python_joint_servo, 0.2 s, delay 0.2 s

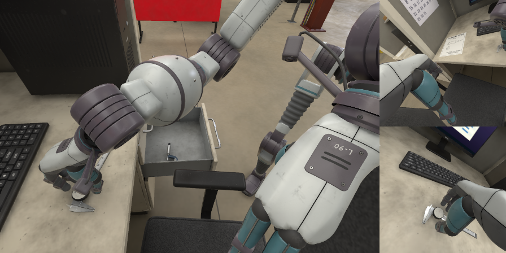R joints 48 19 -15 81 -11 -91 67, 801 -378 346, 0 0 -100, 49 -87 0, 47, tips 21 27 153, 30 100 155, 6 89 155. L joints 56 16 -45 112 10 -100 48, 679 -27 502, 0 0 -100, -100 0 0, 119, tips 21 13 152, 30 -130 154, 6 -130 154. Torso joints 501. Camera 823 -57 782, -56 -42 -71, -63 77 4
right.servo_j([0.839, 0.332, -0.259, 1.420, -0.184, -1.589, 1.173])
right.gripper.move(0.047)
right.move_thumb(0.021, 0.027, 0.153)
right.move_index(0.030, 0.100, 0.155)
right.move_middle(0.006, 0.089, 0.155)
left.servo_j([0.975, 0.271, -0.779, 1.950, 0.177, -1.738, 0.830])
left.gripper.move(0.119)
left.move_thumb(0.021, 0.013, 0.152)
left.move_index(0.030, -0.130, 0.154)
left.move_middle(0.006, -0.130, 0.154)
torso.move(0.501)

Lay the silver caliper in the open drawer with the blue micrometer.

right.servo_j([0.867, 0.326, -0.264, 1.351, -0.180, -1.552, 1.159])
right.gripper.move(0.058)
right.move_thumb(0.021, 0.020, 0.153)
right.move_index(0.030, 0.097, 0.155)
right.move_middle(0.006, 0.097, 0.155)
left.servo_j([0.974, 0.271, -0.779, 1.950, 0.177, -1.738, 0.831])
